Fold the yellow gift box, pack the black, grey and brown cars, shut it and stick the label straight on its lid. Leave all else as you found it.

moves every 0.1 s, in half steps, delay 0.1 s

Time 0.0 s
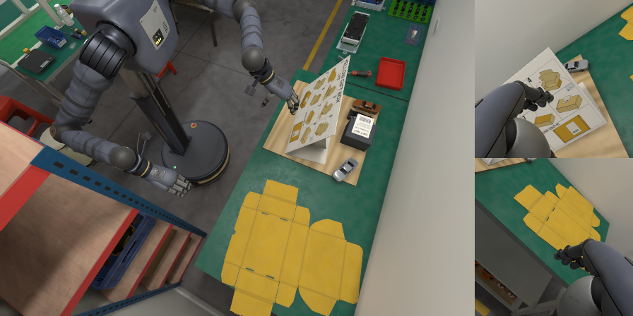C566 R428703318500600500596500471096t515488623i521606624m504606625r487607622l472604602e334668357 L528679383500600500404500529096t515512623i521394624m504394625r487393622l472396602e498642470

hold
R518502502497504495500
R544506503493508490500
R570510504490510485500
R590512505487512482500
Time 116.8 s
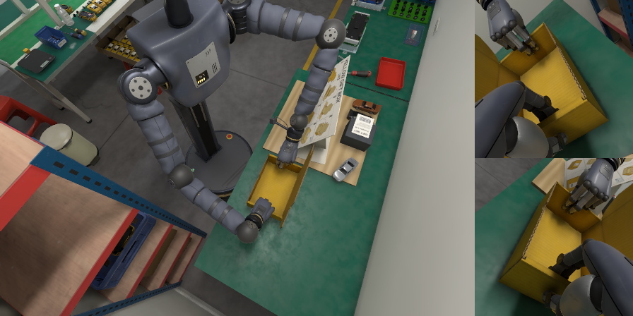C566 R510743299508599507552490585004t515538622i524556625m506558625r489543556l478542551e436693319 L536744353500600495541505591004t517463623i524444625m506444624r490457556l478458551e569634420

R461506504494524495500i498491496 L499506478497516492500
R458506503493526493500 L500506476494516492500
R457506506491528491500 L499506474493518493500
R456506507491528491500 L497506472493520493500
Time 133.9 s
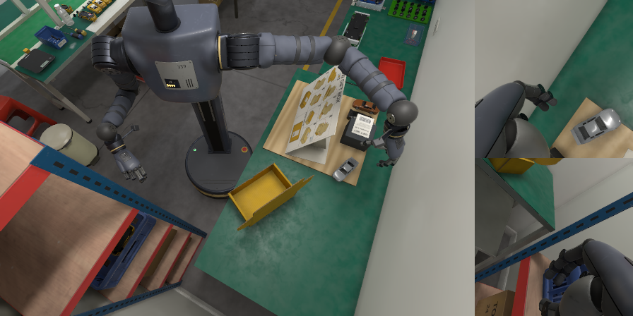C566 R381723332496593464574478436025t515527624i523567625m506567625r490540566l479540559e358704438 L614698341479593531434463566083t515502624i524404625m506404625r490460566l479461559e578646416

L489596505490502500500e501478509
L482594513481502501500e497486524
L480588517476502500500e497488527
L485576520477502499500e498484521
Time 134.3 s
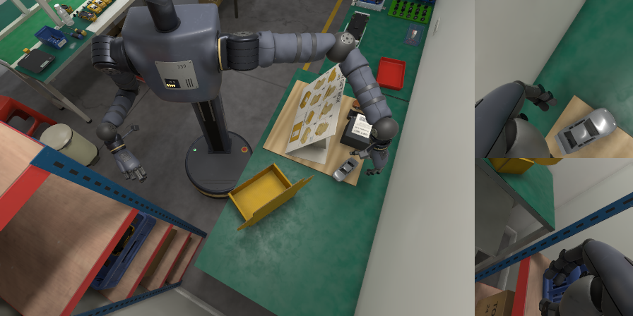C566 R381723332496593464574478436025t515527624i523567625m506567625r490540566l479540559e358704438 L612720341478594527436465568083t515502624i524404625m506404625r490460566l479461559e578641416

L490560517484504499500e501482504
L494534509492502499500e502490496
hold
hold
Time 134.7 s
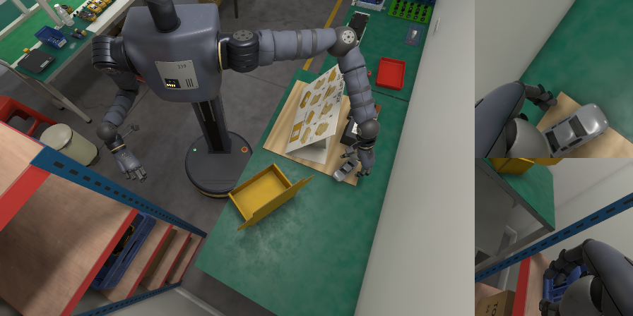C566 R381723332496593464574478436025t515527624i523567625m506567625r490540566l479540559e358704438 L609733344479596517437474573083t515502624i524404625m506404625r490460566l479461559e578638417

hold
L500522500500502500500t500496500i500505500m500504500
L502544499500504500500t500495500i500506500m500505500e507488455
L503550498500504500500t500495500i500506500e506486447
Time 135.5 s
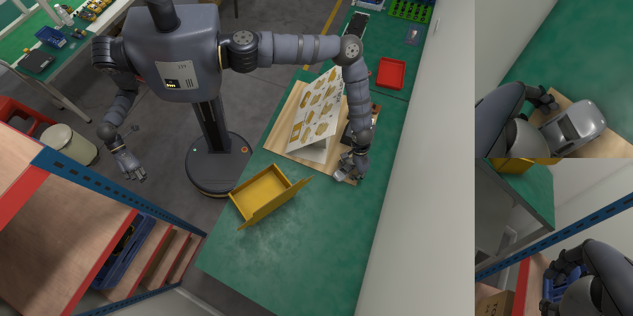C566 R381723332496593464574478436025t515527624i523567625m506567625r490540566l479540559e358704438 L610746344479596517439474575067t515495624i524415625m506412626r490460566l479461559e580636405

L500504500t500496500i500505500m500505500
Lt500496500i500505500m500505500
Lt500496500i500505500m500505500
Lt500496500i500505500m500505500
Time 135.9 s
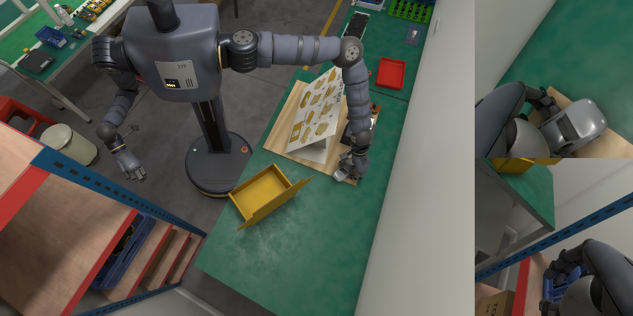C566 R381723332496593464574478436025t515527624i523567625m506567625r490540566l479540559e358704438 L610747344480597516439475575056t515490624i524421625m506417625r490460566l479461559e579636403

Lt500496500i500505500m500505500
Lt500501500i500499500m500505500
Lm500505500
Lm500505500
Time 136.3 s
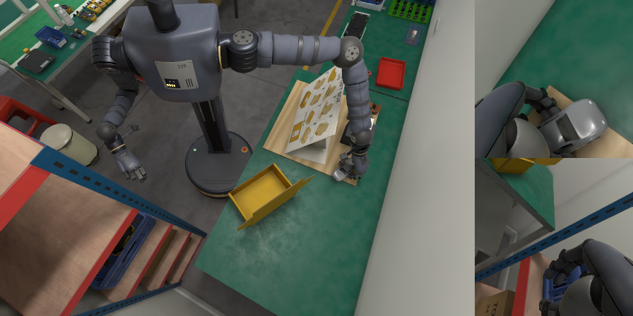C566 R381723332496593464574478436025t515527624i523567625m506567625r490540566l479540559e358704438 L610747344480596517439474575052t515490624i524423625m506423625r490460566l479461559e579636403

Lt500493500i499503500m500502500
Lt501481498i499509499m500506498r500500497l500500498
Lt501470495i499514498m500510497
Lt502470494i499514498m500513496r500500497l501500497
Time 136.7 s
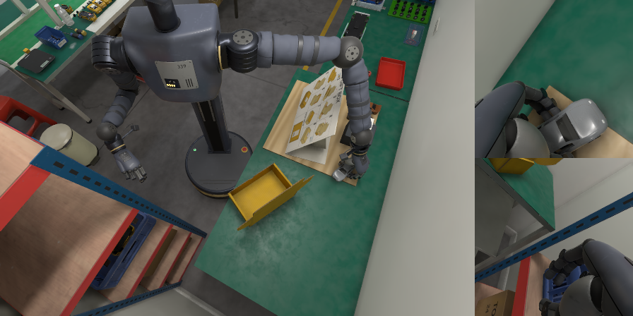C566 R381723332496593464574478436025t515527624i523567625m506567625r490540566l479540559e358704438 L610747344480596517439474575049t515488624i524424625m506424625r490460565l479461558e579636403

Lt502469493i499516497m499516495r500500497
Lm499516495r500500497l501499498
Lr500500497l500500498
Lr500500497l500500498
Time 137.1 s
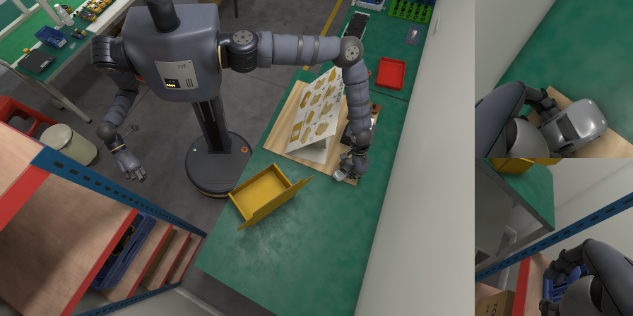C566 R381723332496593464574478436025t515527624i523567625m506567625r490540566l479540559e358704438 L610747344479596517439474575047t515487624i524425625m506425625r490460562l479460556e579636403

L500498500500502500500
L497478500500504500500r500499497l500499498
Re499500498 L490456500500510500500t502472494i498515497m500515496l500499498e499490543
L477430495500520503500t502471493i498516497e500482554
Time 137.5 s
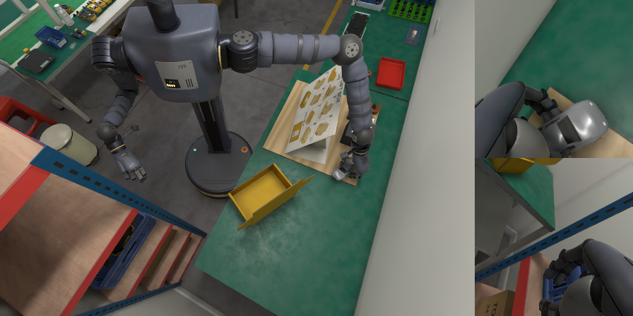C566 R381723332496593464574478436025t515527624i523567625m506567625r490540566l479540559e358704438 L609743344480596517441474576042t515484624i524427625m506427625r490460558l479460553e580636405

L462416495501528502500
L446418490501532504500t502470492r500499499l500499499
L436426487502534506500
L431432486502536506500
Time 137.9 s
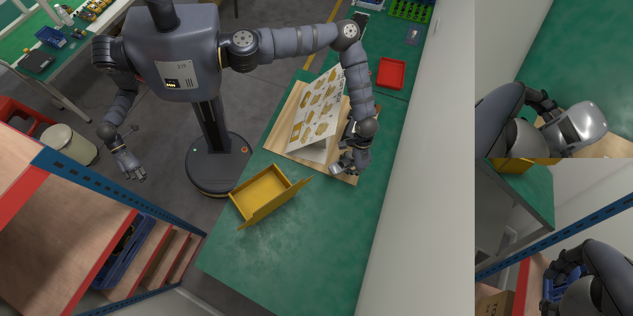C566 R381723332496593464574478436025t515527624i523567625m506567625r490540566l479540559e358704438 L601728343482596521456473585042t515484624i524427626m507427625r490459557l478459552e579633417

L427434488502536506500t503470493m499515495r499499499
L423434491501534509500
L421434493500532510500
L423432499497532510500e495504523
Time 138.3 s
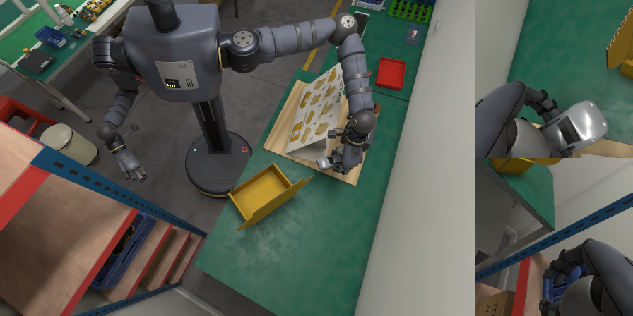C566 R381723332496593464574478436025t515527624i523567625m506567625r490540566l479540559e358704438 L584711340484595528485470594042t515484624i524427626m506427626r490458556l478458551e577631424

L424432503497532510500e495508523
L425442509497530512500e495506521
L423456513496530515500e497504512
L420482513499532516500e498506501
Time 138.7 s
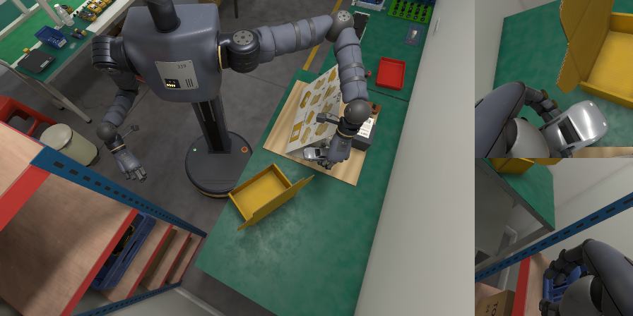C566 R381723332496593464574478436025t515527624i523567625m506567625r490540566l479540559e358704438 L569699341485595529507472596042t515484624i524427626m506427626r490458556l478458551e576632429

L421510510500534514500
L422532501504534512500
L422544497504534509500
L419550489503534508500
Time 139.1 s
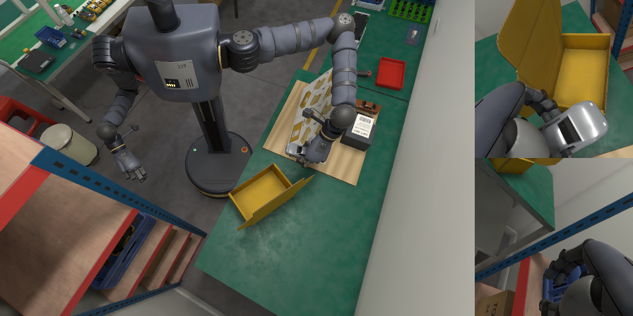C566 R381723332496593464574478436025t515527624i523567625m506567625r490540566l479540559e358704438 L549701344484592534537473589042t515484624i524427626m506427626r490458556l478458551e577633426

L417552483501534504500
L417550471498532501500
L418546461495532496500
L421540451490530493500
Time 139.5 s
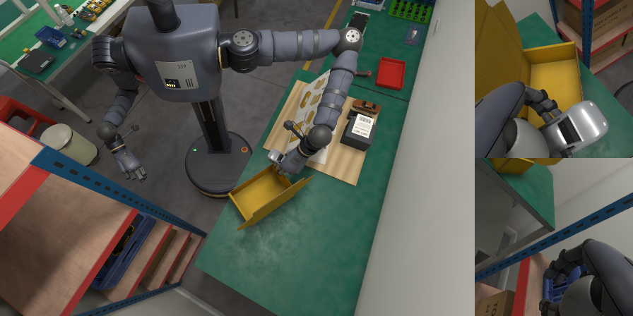C566 R381723332496593464574478436025t515527624i523567625m506567625r490540566l479540559e358704438 L531712339491592538559474577042t515484624i524427626m506427626r490458556l478458551e579633409

L424534441489528491500
L428526434486526488500
L433522427483524483500e474506391
L438522427480524482500e467506398
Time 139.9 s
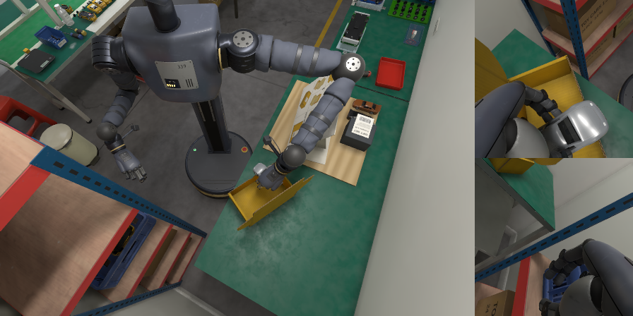C566 R381723332496593464574478436025t515527624i523567625m506567625r490540566l479540559e358704438 L515720326507595530572475565042t515484624i524427626m506427626r490458556l478458551e577636385

L446528431481524484500e462506406
L462552451487520489500
L482572468491514494500
L495586486496508498500
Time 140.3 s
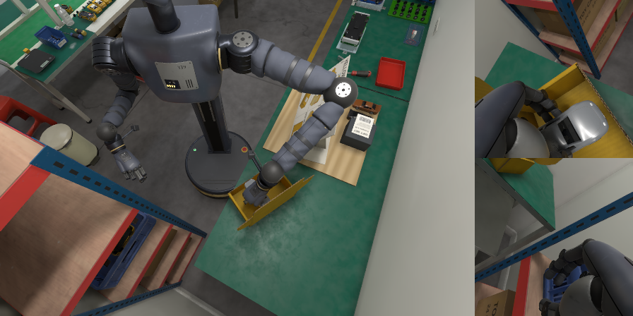C566 R381724332496593464574478436025t515527624i523567625m506567625r490540566l479540559e358705438 L505727313520596518579474556042t515484624i524427626m506427626r490458556l478458551e569638364

L502586496501502502500
L503572500502500503500
L502550499502500503500
L500524500
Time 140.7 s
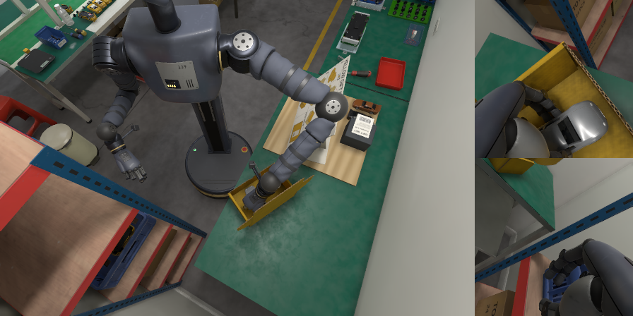C566 R381723332496593464574478436025t515527624i523567625m506567625r490540566l479540559e358705438 L505745311520597517581474553042t515484624i524427626m506427626r490458556l478458551e563646358

L500506500
hold
hold
L502500499500500500500
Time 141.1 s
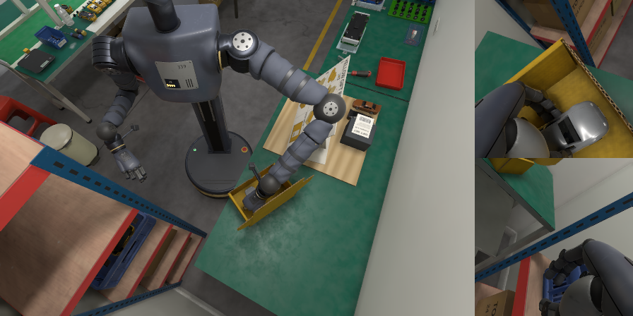C566 R381723332496593464574478436025t515527624i523567625m506567625r490540566l479540559e358704438 L505747310520596517581474553041t515484624i524428626m506428625r490458556l478458551e562648357

hold
L500502500
hold
L500500500500500500500
hold
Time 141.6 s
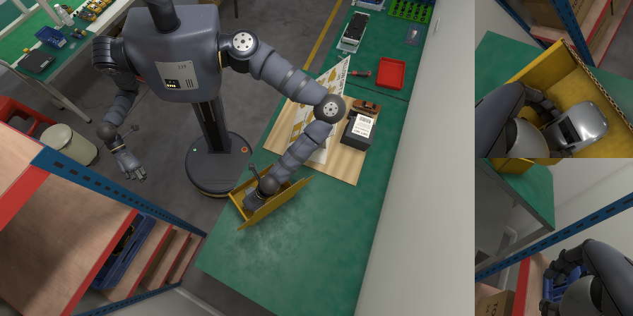C566 R381723332496593464574478436025t515527624i523567625m506567625r490540566l479540559e358705438 L505747310520596517581474553041t516484624i524428626m506428625r490458556l478458551e562648357

hold
Lt501470493i499514496r500499500
L500500500500500500500
hold
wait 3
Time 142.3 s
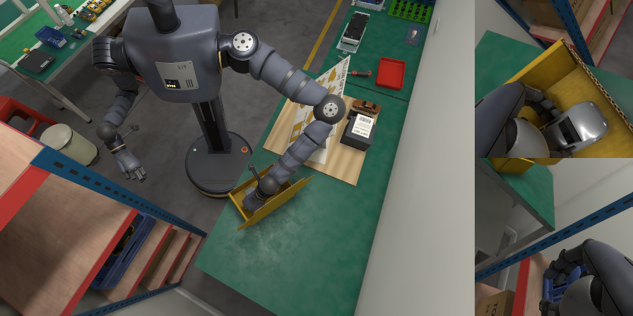C566 R381723332496593464574478436025t515527624i523567625m506567625r490540566l479540559e358705438 L505747310521596518581473552041t515484624i524428625m506428625r490457556l478458551e562648357

Lt500483497i499508498m500508497
Lt500498500i500501500m500501500
Lt500501500i500499500m500499500
Lt500502500i500497500m500497500
Lt500503500i500496500m500496500
Lt500506500i500492500m500492500r500501502l500501501
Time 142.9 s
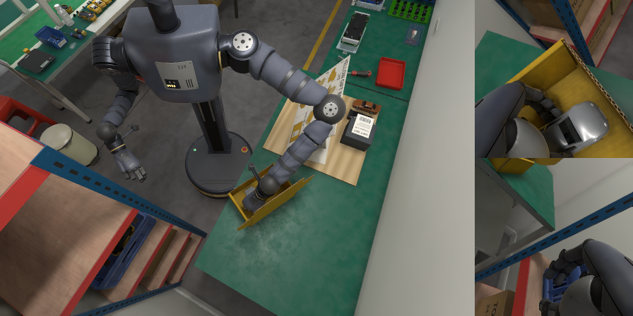C566 R381723332496593464574478436025t515527624i523567625m506567625r490540566l479540559e358704438 L505747310521596518581473552046t516487624i524426625m506426625r490457556l478458551e562648357

Li500493500m500493500
Lr500502506l501502505
Lt500498500r500501504l501501504
hold
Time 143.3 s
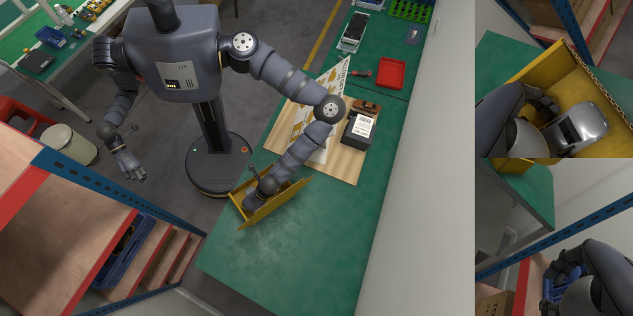C566 R381723332496593464574478436025t515527624i523567625m506567625r490540566l479540559e358705438 L505747310521596518581473552058t515492624i524419625m506418626r490459559l478460553e562648357

Lr500500502l500500502
Lt499498500r500500502
Lr500500502l500500502
L501500502498500501500r500500502
L502496503t500499500r500500502l500500502
L502484503
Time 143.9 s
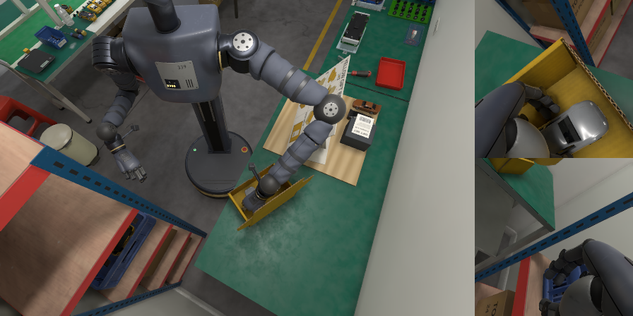C566 R381723332496593464574478436025t515527624i523567625m506567625r490540566l479540559e358704438 L505747310520596517581474553056t515489624i524418625m506418625r490459564l478460558e562648357

L500468500r500500501l501500501
L499454498
L501440502
L505426504497500502500
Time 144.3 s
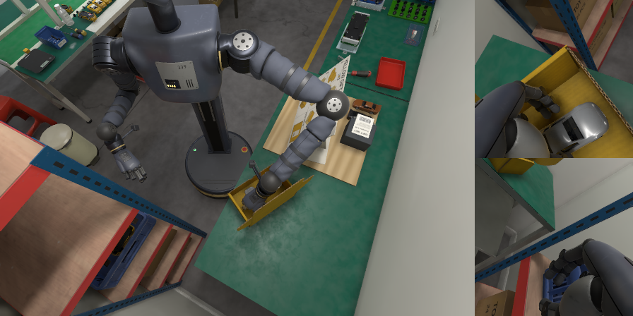C566 R381723332496593464574478436025t515527624i523567625m506567625r490540566l479540559e358705438 L505741310520597517581474553055t515489624i524418625m506418625r490459565l479461559e565645359

L512416506490502503500
L528408515481506501500
L540406518475508503500
L547408521473508504500
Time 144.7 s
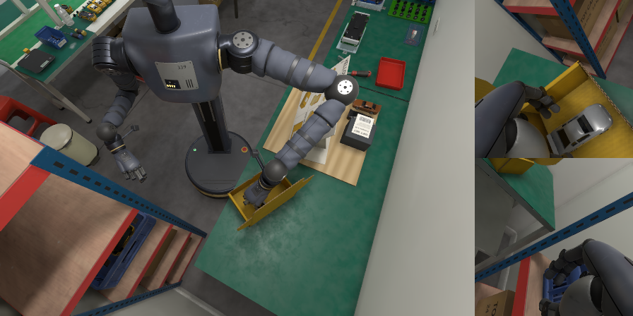C566 R381723332496593464574478436025t515527624i523567625m506567625r490540566l479540559e358705438 L508723312519598508582479553055t515488624i524418625m506418625r490459566l479460559e572638370

L551408520475508503500
L551408520480508502500
L552410517482508503500
L551410513485508503500
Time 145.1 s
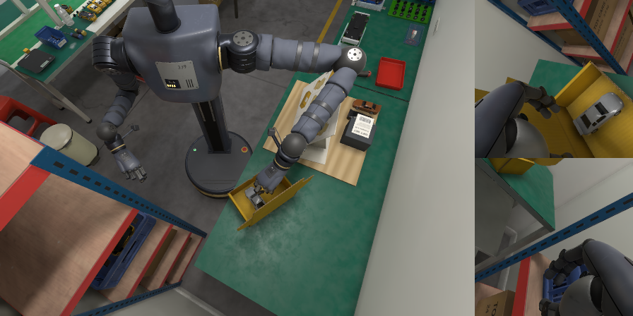C566 R381723332496593464574478436025t515527624i523567625m506567625r490540566l479540559e358705438 L519702315516598488586492550055t515488624i524418625m506418625r490459566l479460559e579634393

L553410506488508504500
L560414499492508503500
L568424488495508503500e498506521
L575436474495508503500e498506501
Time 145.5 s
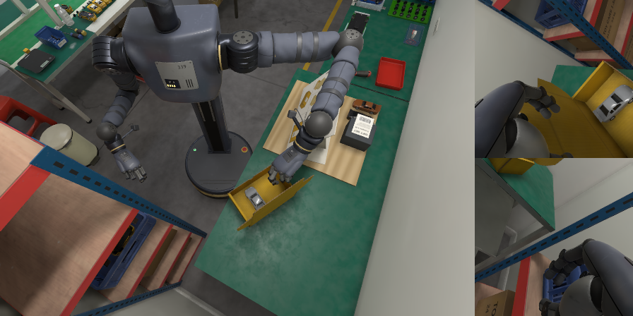C566 R381723332496593464574478436025t515527624i523567625m506567625r490540566l479540559e358705438 L531682317513597478589499545055t515488624i524418625m506418625r490459566l479460559e580633408

L583450461494506502500e500500486
L586466451494504502500e499494474
L588476447492504503500
L588482444491502501500
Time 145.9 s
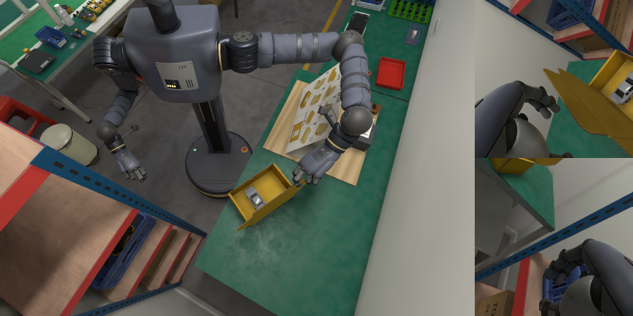C566 R381723332496593464574478436025t515527624i523567625m506567625r490540566l479540559e358705438 L549670309509596473591503541055t515488624i524418625m506418625r490459566l479460559e580634406

L588484444490500500500
L588484444491498501500
L585484447491498501500
L575484454491498501500
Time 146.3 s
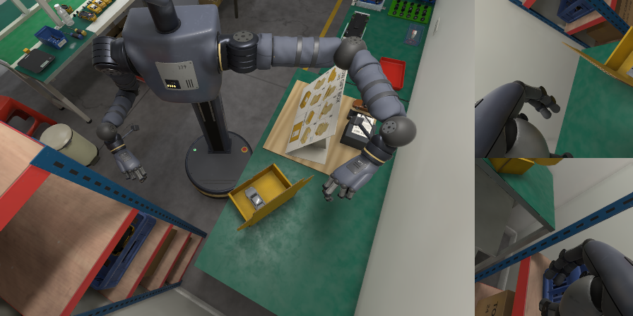C566 R381723332496593464574478436025t515527624i523567625m506567625r490540566l479540559e358705438 L568666296506594466591508540055t515488624i524418625m506418625r490459566l479460559e579632395

L554488466491498501500e489486461
L526494484
hold
L500500503
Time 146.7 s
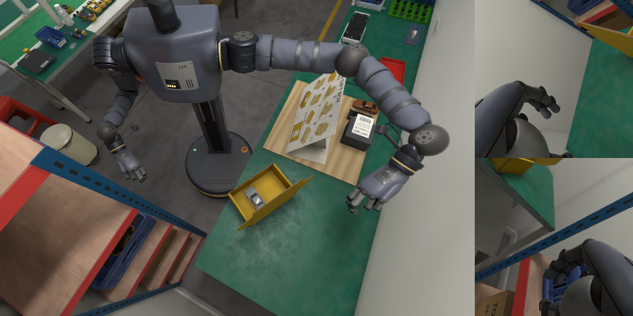C566 R381723332496593464574478436025t515527624i523567625m506567625r490540566l479540559e358705438 L580664288505592461591512540055t515488624i524418625m506418625r490459566l479460559e578629387

hold
hold
hold
L501500502
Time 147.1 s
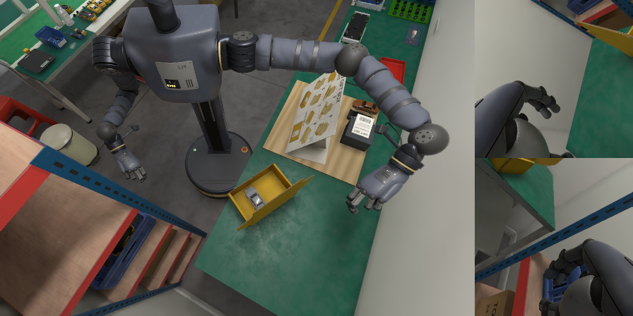C566 R381723332496593464574478436025t515527624i523567625m506567625r490540566l479540559e358705438 L580664288505592461591511540055t515488624i524418625m506418625r490459566l479460559e578629387

L501500502
hold
hold
hold
B500500493
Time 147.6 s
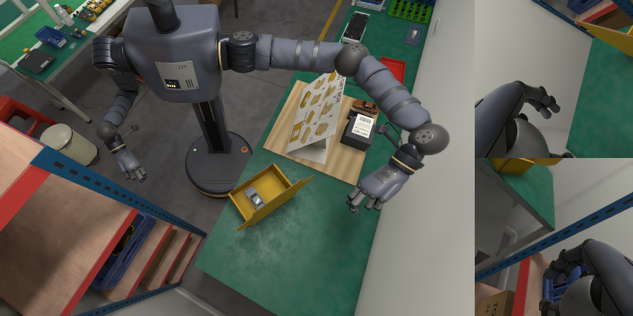C566 R381723332496593464574478436025t515527624i523567625m506567625r490540566l479540559e358705438 L580664288506592461591511540055t515488624i524418625m506418625r490459566l479460559e578629387

B500500479
B500500463
L495500496 B500500450
R496502501 B500500440
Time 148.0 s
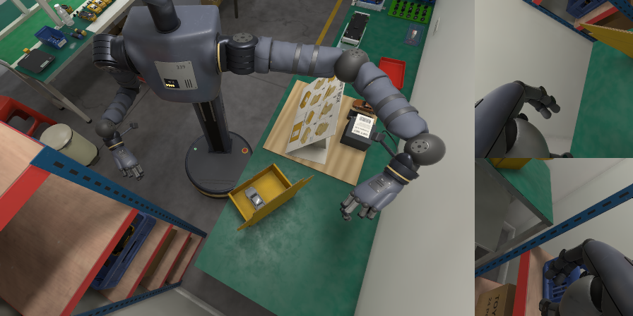C566 R376723336494593464570478432025t515527624i523567625m506567625r490540566l479540559e359705443 L572664280503592461593512535055t515488624i524418625m506418625r490459566l479460559e575629379

L496498498 B500500433
R498500501 L497498500 B500500431
B500500433
B500500438
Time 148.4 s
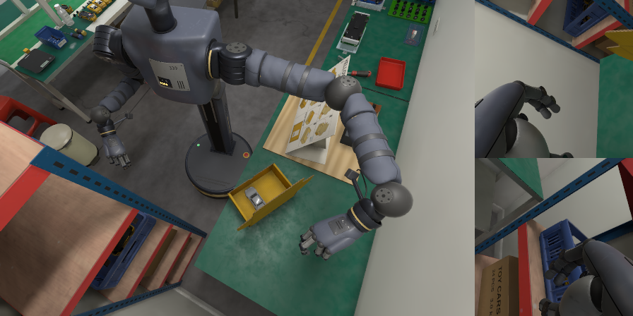C566 R359723350487593466555478419025t515527624i523567625m506567625r490540566l479540559e364704459 L540664257495592461598511515055t515488624i524418625m506418625r490459566l479460559e564629353

B500500447
L503500500 B500500459
L504500502 B500500473
L504500502 B499500488
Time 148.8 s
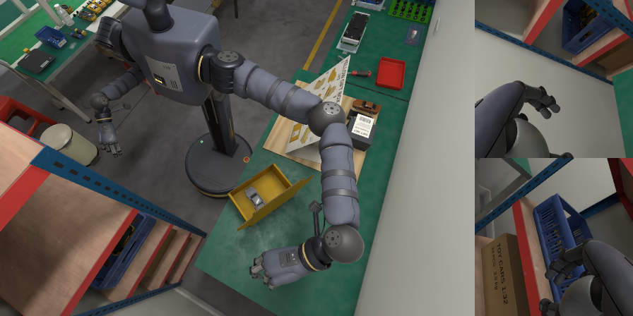C566 R348723365482593469541478411025t515527624i523567625m506567625r490540566l479540559e371704471 L511664243489592462599511499055t515488624i524418625m506418625r490459566l479460559e550629334

R503498498 L507500503 B492500498
B479500501
R503498505 B464500501
B453500500
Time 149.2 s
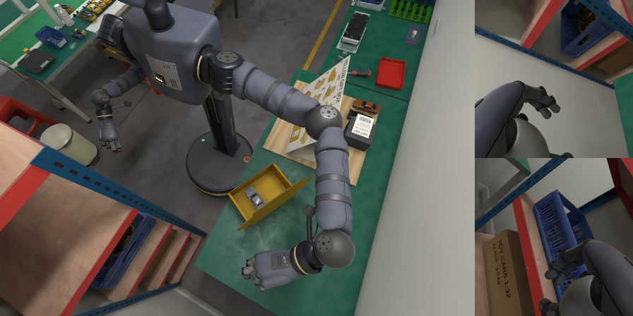C566 R349724369481593470539479410025t515527624i523567625m506567625r490540566l479540559e374705476 L509665244489592463599511497055t515488624i524418625m506418625r490459566l479460559e550629336

B447500500
B447500499
B453500499
B464500499
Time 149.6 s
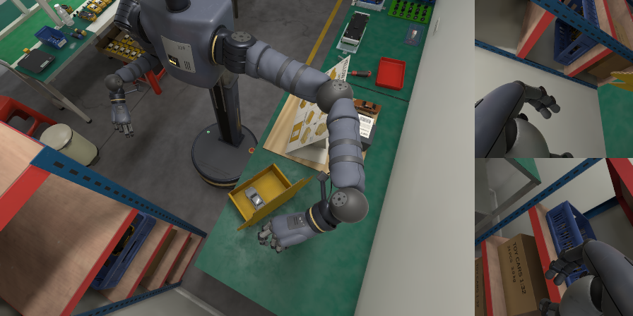C566 R359723391481593469539478411025t515527624i523567625m506567625r490540566l479540559e384704496 L520663266488592462599512497055t515488624i524418625m506418625r490459566l479460559e560629355

B479500499
B493500501
B500500507
B501500515
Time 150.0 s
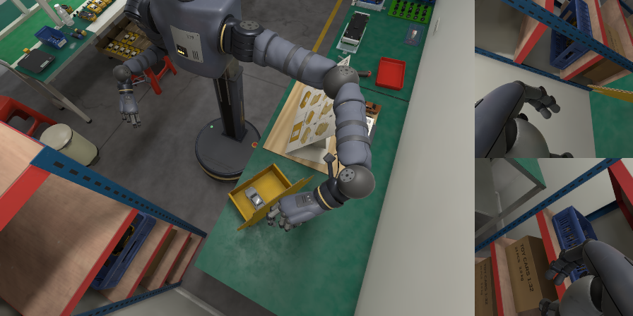C566 R364723401481593469539478411025t515527624i523567625m506567625r490540566l479540559e389704506 L525663275488592462599512497055t515488624i524418625m506418625r490459566l479460559e565630365

B501500525
R504496502 B500500534
L506498505 B500500542
B500500549
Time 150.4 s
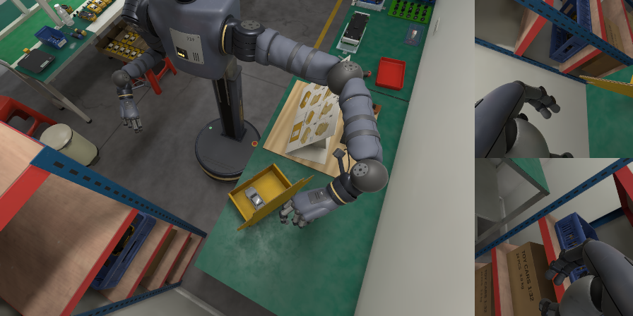C566 R368723393483593468545478413025t515527624i523567625m506567625r490540566l479540559e385705500 L537664279491592462599511504055t515488624i524418625m506418625r490459566l479460559e571629372

L500500500 B500500555
L500500500 B500500561
R501500502 B500500567
B500500572
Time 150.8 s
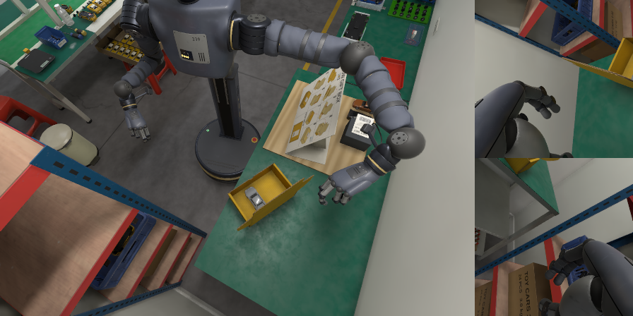C566 R380723379489593466559478422025t515527624i523567625m506567625r490540566l479540559e379705488 L565664295497592461597511520055t515488624i524418625m506418625r490459566l479460559e584630392

L501500502 B500500575
R500500500 B500500577
B500500579
B500500581
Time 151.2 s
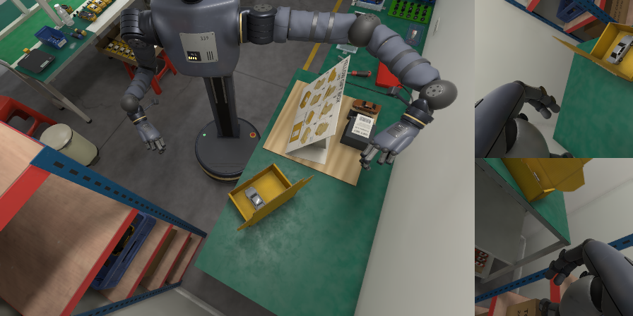C566 R400723363497593464575478437025t515527624i523567625m506567625r490540566l479540559e374705469 L600664324506592461590511542055t515488624i524418625m506418625r490459566l479460559e595630423

B500500581
B500500579
R500500500 B500500576
B500500573
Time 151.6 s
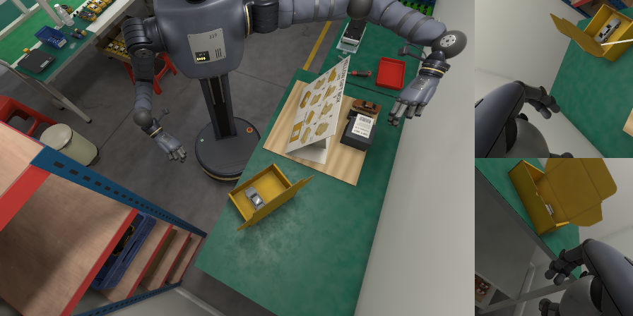C566 R421723353505593464587478455025t515527624i523567625m506567625r490540566l479540559e373705448 L625664358514592464579511560055t515488624i524418625m506418625r490459566l479460559e599630458

B500500569
B500500564
B500500558
B500500551
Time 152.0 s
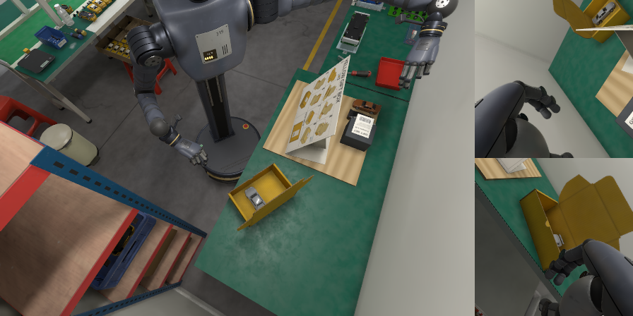C566 R445723347513593466594478475025t515527624i523567625m506567625r490540566l479540559e377705430 L643664397522592468564512576055t515488624i524418625m506418625r490459566l479460559e595630488

B500500544
B500500537
R497500500 L498498497 B500500528
B500500519
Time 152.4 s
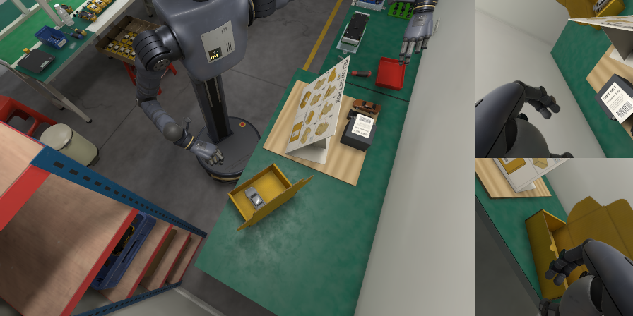C566 R463723347518593468597478491025t515527624i523567625m506567625r490540566l479540559e382705419 L650664428527592472550512586055t515488624i524418625m506418625r490459566l479460559e589630507

L499500496 B500500510
hold
R499500498
hold
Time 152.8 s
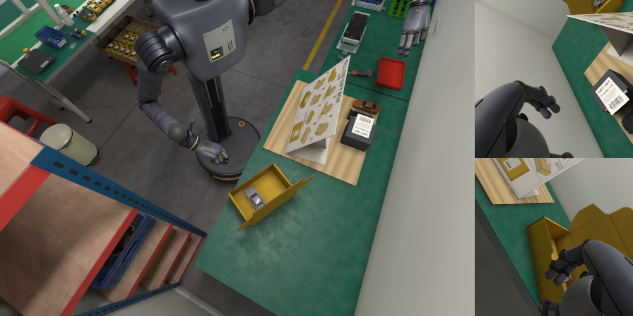C566 R467723347519593469597478495025t515527624i523567625m506567625r490540566l479540559e383705416 L651664435528592473547512587055t515488624i524418625m506418625r490459566l479460559e588630512

hold
hold
R500504500 L500504500
R500516500e500516500 L500516500e500516500
R500532500e500534500 L500532500e500534500
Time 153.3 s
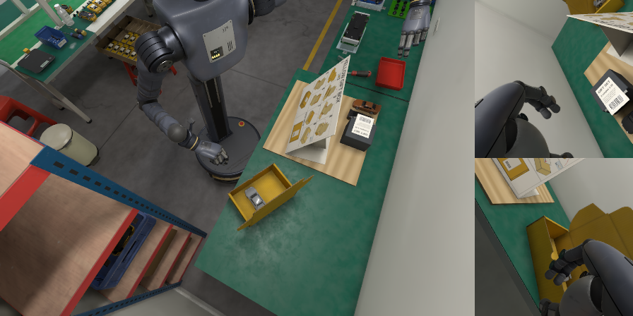C566 R467724347519593469597478495025t515527624i523567625m506567625r490540566l479540559e383705416 L651664435528592473547511587055t515488624i524418625m506418625r490459566l479460559e588630512

R500544500e500542500 L500544500e500542500
R500550500e500540503 L500548500e498542501
R500548500e500540503 L500546500e498542501
R500540500e500540500 L500540500e500540500
